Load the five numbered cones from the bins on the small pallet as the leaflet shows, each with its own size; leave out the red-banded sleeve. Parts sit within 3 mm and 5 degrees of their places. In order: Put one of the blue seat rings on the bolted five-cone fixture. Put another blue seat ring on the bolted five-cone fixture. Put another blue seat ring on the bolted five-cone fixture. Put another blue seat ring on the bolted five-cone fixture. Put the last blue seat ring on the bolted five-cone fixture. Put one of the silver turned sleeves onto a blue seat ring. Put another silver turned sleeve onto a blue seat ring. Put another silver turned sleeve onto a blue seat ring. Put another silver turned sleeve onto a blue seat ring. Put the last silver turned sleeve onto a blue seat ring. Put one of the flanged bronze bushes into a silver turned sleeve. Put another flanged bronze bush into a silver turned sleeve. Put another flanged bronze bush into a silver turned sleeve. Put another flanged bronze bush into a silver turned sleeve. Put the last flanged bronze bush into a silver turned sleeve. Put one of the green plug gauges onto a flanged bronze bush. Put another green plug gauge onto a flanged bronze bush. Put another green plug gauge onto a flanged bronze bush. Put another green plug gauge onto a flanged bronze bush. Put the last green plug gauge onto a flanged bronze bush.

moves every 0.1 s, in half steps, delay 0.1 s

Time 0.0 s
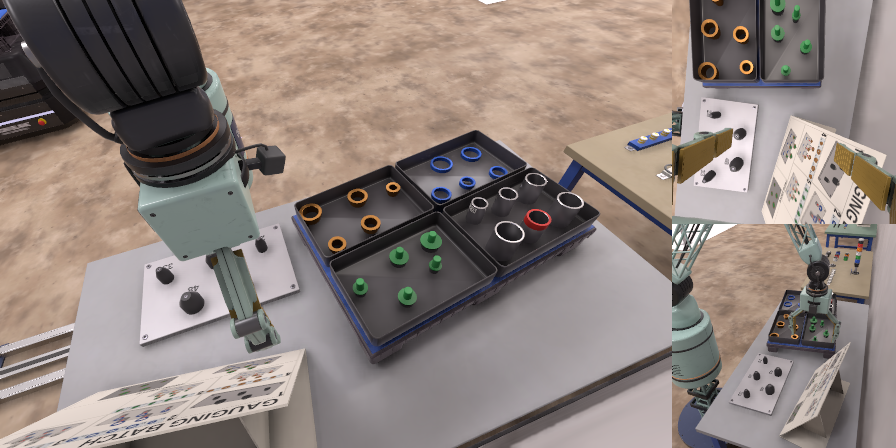C550 R463601308500600500533500406176e432418366

hold
R499500504
R496500511
R493500523
R488500536
R486500540
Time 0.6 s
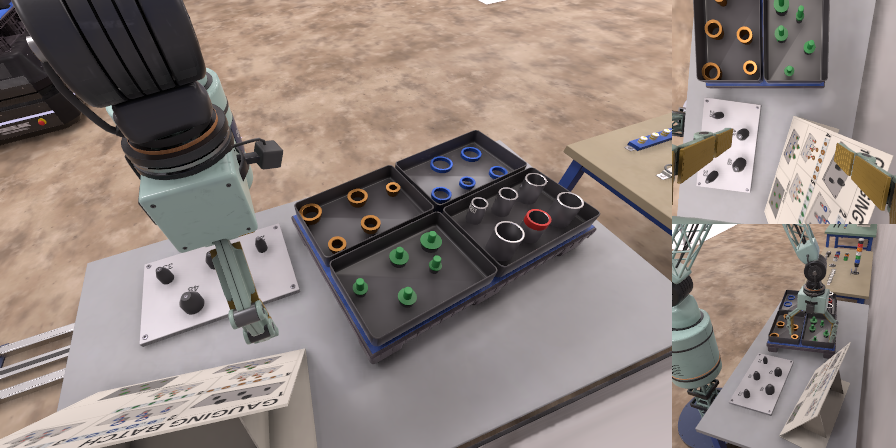C550 R461601312500600500533500406176e431417368

R486498540
R490500530
R493500519
R496500509
hold
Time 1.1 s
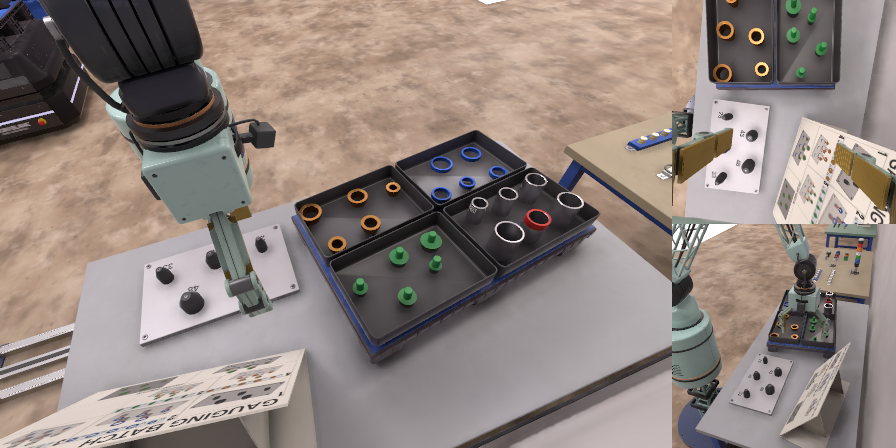C550 R458601320500600499533499406176e430414371

hold
hold
B504500500
B513500500
B526500500
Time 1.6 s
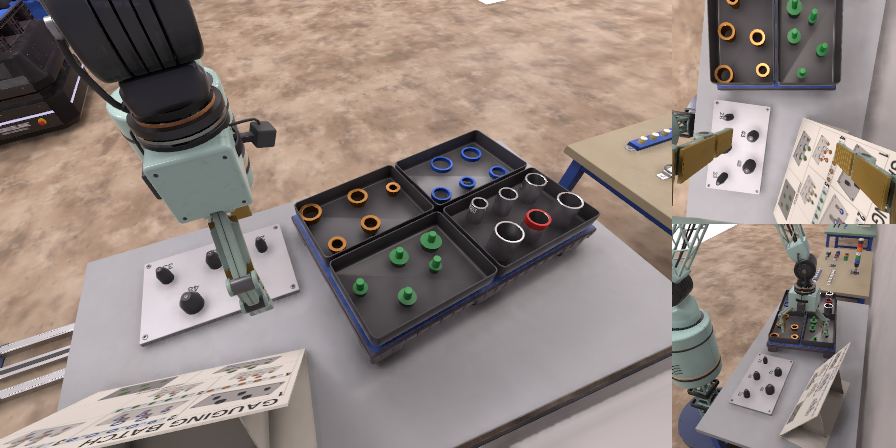C550 R460601320500600500533500406176e432414372

B538500500
B548500500
B554500500
B558500500
B558501499
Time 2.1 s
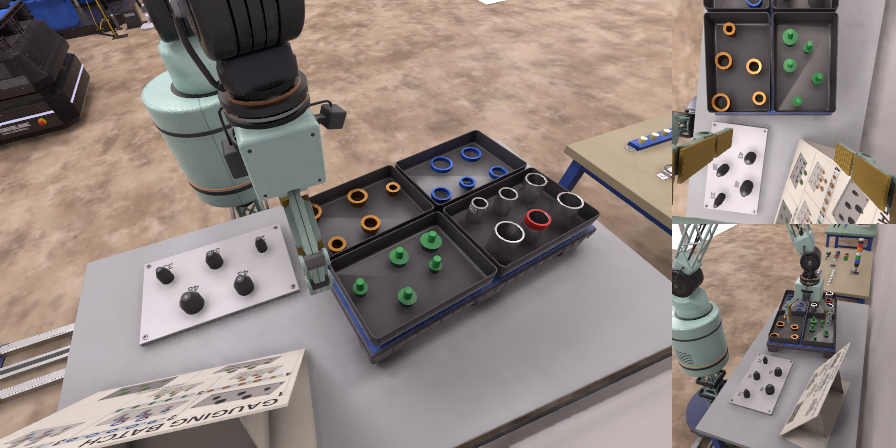C550 R485601329500600500533500406176e457414380

B556501499
B550500500
B541500500
B530500500
B518500500
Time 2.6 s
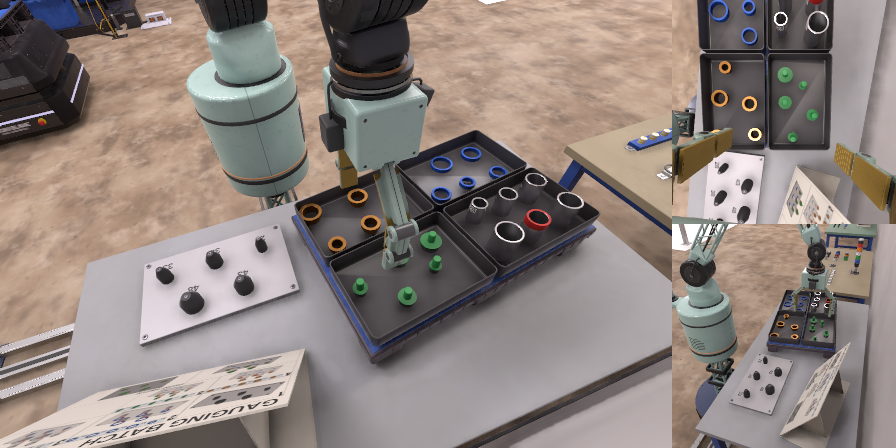C550 R509601337499600500533500406176e481414389

hold
hold
hold
hold
hold
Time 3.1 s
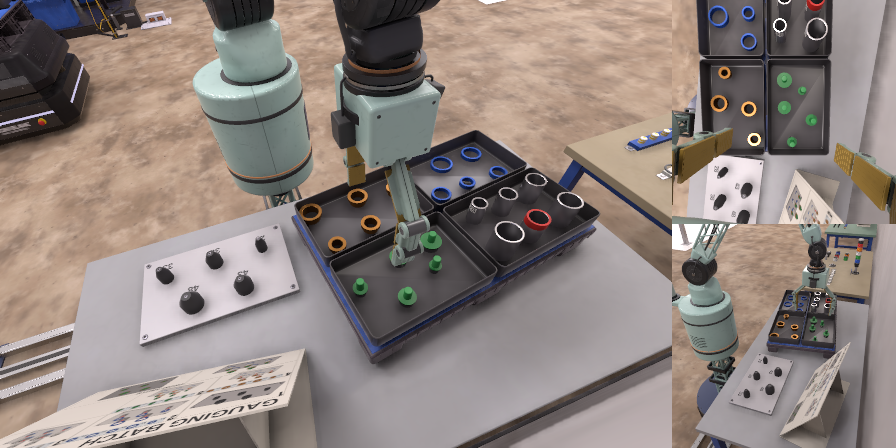C550 R510601338500600500533500406176e482414389

hold
R505500504500508500460
R509500510500518500460
R519502518500528500460
R527502528500532500460
R540502540500534500460
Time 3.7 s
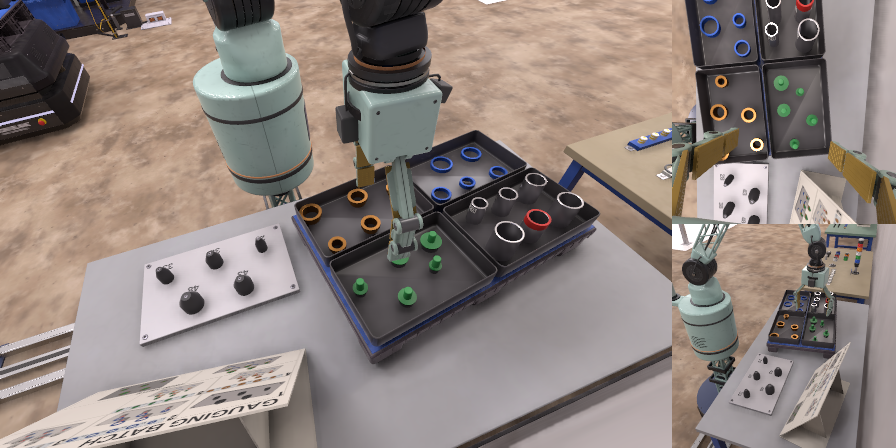C550 R513602341500600500517500402146e485414391

R548502547500534500460
R554504554501534498460
R557504557501534498460
R557504557501534498464
R558504555503534499500
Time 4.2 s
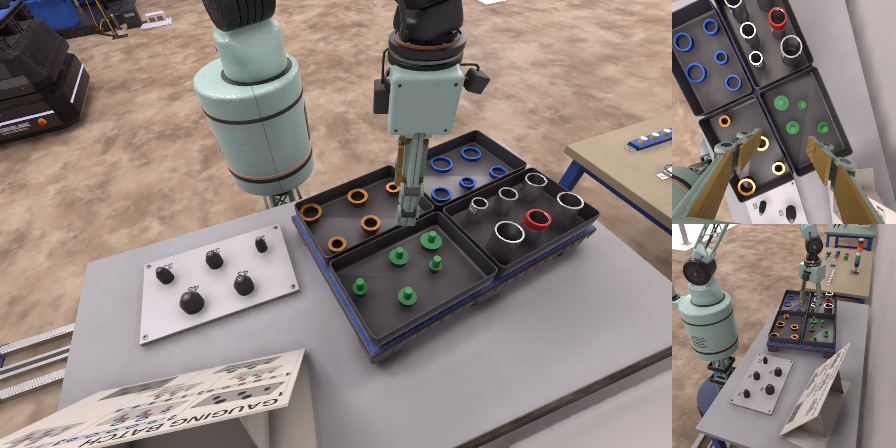C550 R527602354499600499484499401074e495413400

R557504557503534497500
R557504557503534497500
R557504557503536497500
R557504557503536497500
R556504559503534497500
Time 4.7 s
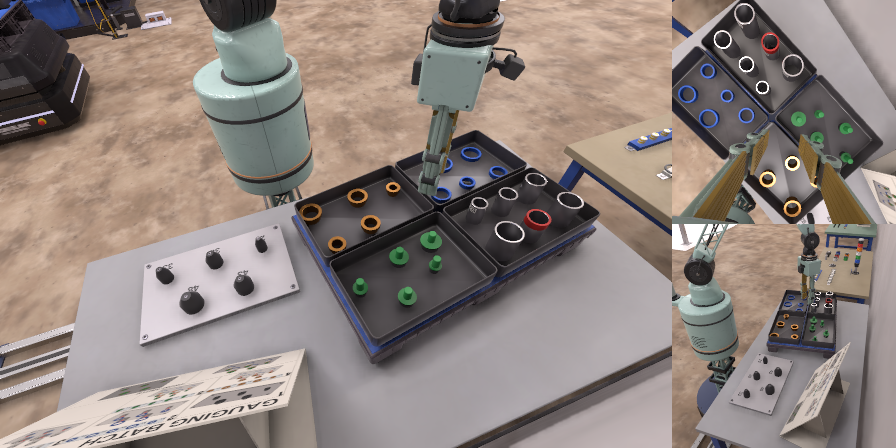C550 R543603370499600499452499412060e505414409

R558504560503534499500
R559504558503534499500
R557504557501534496500
R554504554501534496500
R553504551503534497500
